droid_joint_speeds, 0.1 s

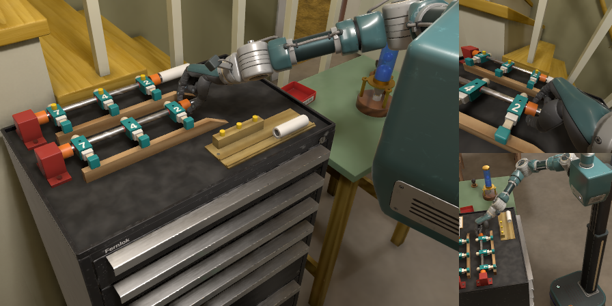R joints 57 50 -81 87 19 -30 93, 667 -185 47, 30 36 -88, 95 -23 23, 19, tips 15 22 124, 15 66 126, 7 45 62, -10 43 56, -22 42 51. Torso joints 889. Base. Camera 19 472 651, 47 -61 -64, -78 -63 2

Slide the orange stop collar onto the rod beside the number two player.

[0.10, 0.08, -0.01, 0.16, 0.14, -0.12, -0.08, 0.67, 0.000, -0.051, 0.000, 0.000, 0.071, -0.005, 0.000, -0.005, 0.020, 0.001, -0.012, 0.021, -0.002, -0.005, 0.015, 0.000, 0.000, 0.000, 0.00]
